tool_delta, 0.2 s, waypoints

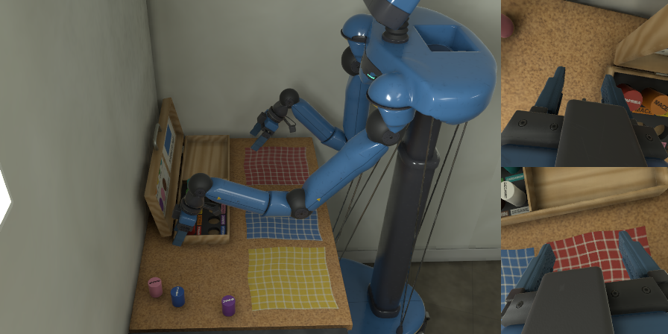R 23 1196 1765, -57 82 -2, -3 0 100, 94. L -228 1239 1274, -37 93 -1, -2 0 100, 54. Base. Camera 2154, 0 60 80, 100 -1 0

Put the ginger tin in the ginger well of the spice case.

R500500500 L515458505500500500500 B500500500
